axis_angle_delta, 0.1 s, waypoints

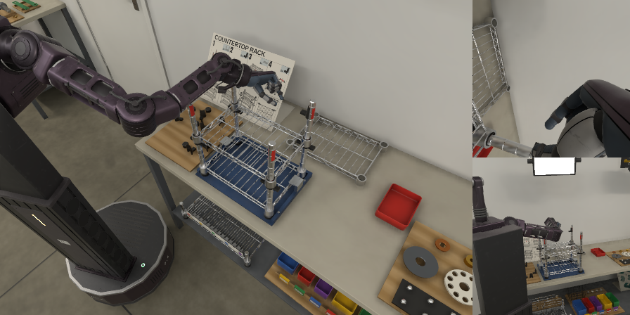R 249 -756 337, -34 -72 -61, 90 -44 2, 11, tips 13 23 104, 13 56 105, 5 37 56, -8 36 50, -19 34 45. Base. Camera -475 -854 934, 61 21 -76, 25 -97 -6

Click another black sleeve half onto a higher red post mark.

position: 0.2 3.0 0.2; rotation: 0.64 -0.69 -0.34 2.4; gripper: 1.4; thumb: 0.0 -0.1 0.0; index: 0.0 0.3 0.0; middle: 0.0 -0.1 0.2; ring: 0.0 -0.2 0.2; little: 0.1 -0.2 0.3
base: 0.0 0.0 0.0
